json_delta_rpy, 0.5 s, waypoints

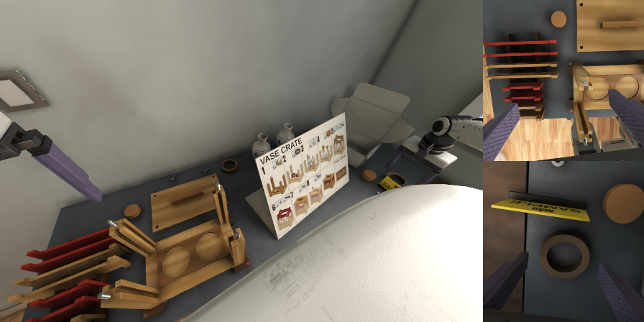R 168 -823 51, -3 -20 -98, 99 -12 -1, 100. L 403 180 330, 0 0 -100, 0 -100 0, 128. Base. Head -30 47. Camera 139 -40 580, 59 -34 -73, -50 -87 0

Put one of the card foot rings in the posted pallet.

{"right": {"position": {"x": 2.1, "y": -0.2, "z": -27.6}, "rotation": {"roll": -0.2, "pitch": -0.2, "yaw": 0.0}}, "left": {"position": {"x": -0.1, "y": 0.2, "z": 0.3}}, "base": {"forward": -0.1, "left": 0.0, "turn_left": 0.0}}
